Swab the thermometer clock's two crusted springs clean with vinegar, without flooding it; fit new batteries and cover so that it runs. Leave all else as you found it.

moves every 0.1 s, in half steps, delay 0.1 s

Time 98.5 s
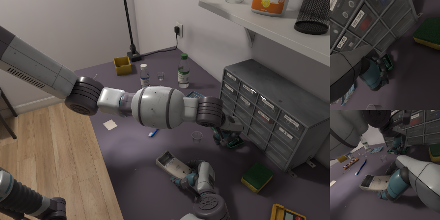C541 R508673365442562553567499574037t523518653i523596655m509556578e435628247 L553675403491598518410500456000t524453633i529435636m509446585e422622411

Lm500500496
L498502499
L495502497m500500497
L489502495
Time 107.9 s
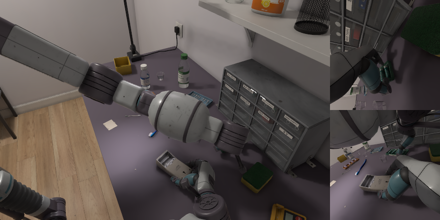C541 R508673365442562553567500574037t523518653i523596655m509556578e435628247 L554673398472584547416502447029t523476634i524408636m509446593e442604404

Li500504500
Lt500497500i500504500
Lt500500499i500501500
Lt500498499i500502499m500500499
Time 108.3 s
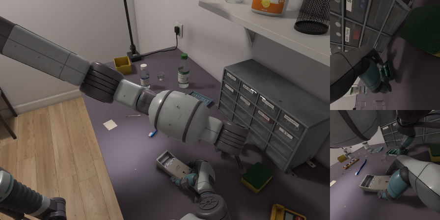C541 R508673365442562553567500574037t523518653i523596655m509556578e435628247 L554672398472584547415502447024t524473634i525412636m509446593e443603404

Lt501496498i501504498m500501496
Lt501494499i501505498
Lm500500496
Lt500494499i501506498m500500496
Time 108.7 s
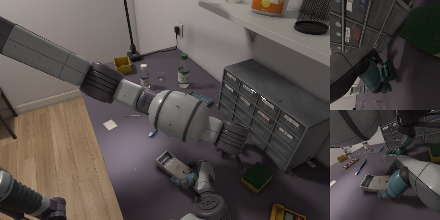C541 R508673365442562553567500574037t523518653i523596655m509556578e435628247 L554672398472584547415502447023t525473633i525411635m509447589e443603404

Lm500500496
Lm500500496
L500496500
L500490500m500500496e506492513
